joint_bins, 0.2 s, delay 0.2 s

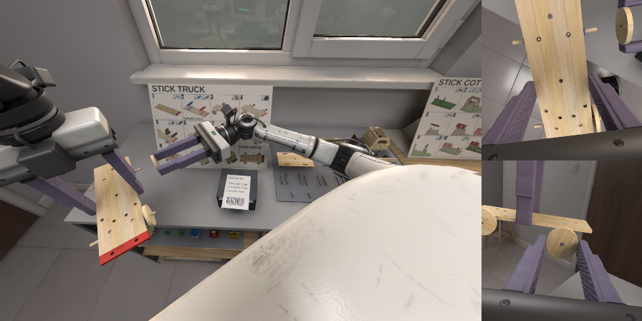R joints 39 42 -46 94 -40 54 -82, 464 -18 195, 0 100 -1, 100 0 0, 43. L joints 105 28 -86 105 -74 97 -101, 400 79 215, 0 0 -100, 0 -100 0, 72. Torso joints 269. Base. Head -33 49. Camera 136 -43 500, 55 -36 -75, -55 -84 0

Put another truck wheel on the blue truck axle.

129 126 127 128 126 126 129 66 128 128 128 128 128 128 128 123 128 128 128 128 128 128
